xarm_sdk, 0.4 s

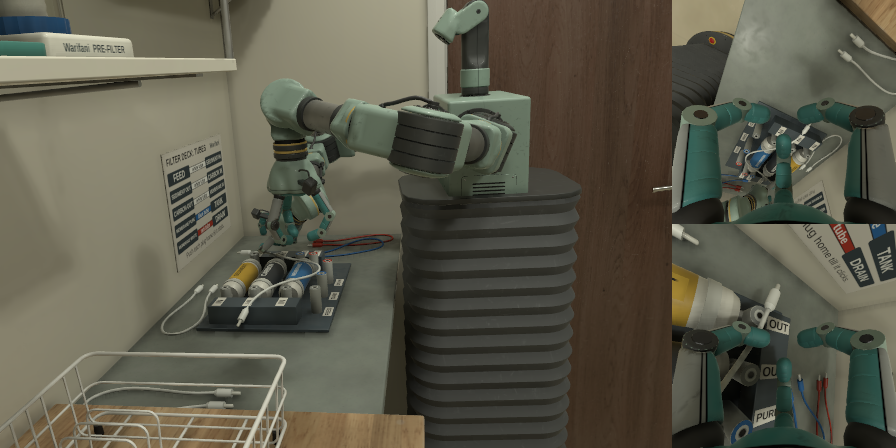R 566 -120 102, 62 -52 -59, -35 -85 39, 32, tips 0 -25 133, 21 12 133, -21 12 133. L 407 377 254, 0 0 -100, 57 82 0, 32, tips 0 24 133, 21 -12 133, -21 -12 133. Base. Camera 269 1345 552, 7 -96 -27, -100 -5 -6
right.set_servo_cartesian([565.9, -120.1, 102.0, 146.5, -45.4, 2.8])
right.set_gripper_position(194)
right.move_thumb(0.0, -24.7, 132.8)
right.move_index(20.7, 12.0, 132.9)
right.move_middle(-20.7, 12.0, 132.9)
left.set_servo_cartesian([407.0, 376.5, 254.3, -179.9, -0.2, 145.2])
left.set_gripper_position(194)
left.move_thumb(0.0, 24.0, 132.8)
left.move_index(21.3, -12.1, 133.0)
left.move_middle(-20.8, -12.4, 132.5)
base.move(0.0, 0.0, 0.0)

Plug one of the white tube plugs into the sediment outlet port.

right.set_servo_cartesian([566.7, -121.6, 98.5, 144.1, -44.2, 5.4])
right.set_gripper_position(195)
right.move_thumb(0.0, -24.9, 132.7)
right.move_index(21.1, 12.1, 133.2)
right.move_middle(-21.1, 12.1, 133.2)
left.set_servo_cartesian([407.2, 376.3, 254.6, -179.9, -0.2, 145.2])
left.move_thumb(0.0, 24.1, 133.3)
left.move_index(21.3, -12.2, 132.9)
left.move_middle(-21.2, -12.1, 132.9)
